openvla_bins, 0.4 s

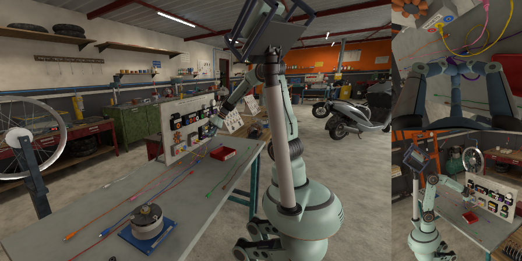R 68 37 1165, -57 81 15, 81 53 23, 1, tips 0 -7 131, 8 3 133, -9 3 133. Base. Camera 1333, -5 -96 -28

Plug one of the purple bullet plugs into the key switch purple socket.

158 91 185 131 169 145 0 128 128 128 128 128 128 128 128 128 128 128 128
